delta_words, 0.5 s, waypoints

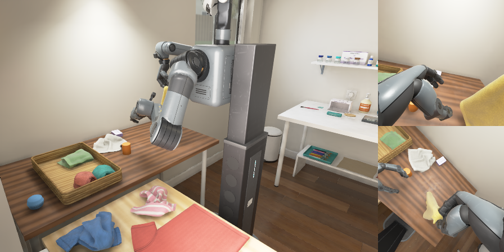R -116 285 1383, 53 74 -41, -59 67 45, 0, tips 16 41 121, 24 55 124, 6 56 123, -13 53 121. L -235 426 1230, 30 66 69, 92 1 -40, 60, tips 17 -9 124, 27 -85 125, 6 -86 125, -16 -86 121. Base. Camera 1378, 1 36 93, 100 -2 0

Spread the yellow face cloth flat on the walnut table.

R right 2 down 1 away 12 ccw 20 tipleft 1t502507497i500495498m500500500r500500500 L left 9 down 2 away 11 cw 6 close 3t500497500i500502500m500501500r500501500 B500500500
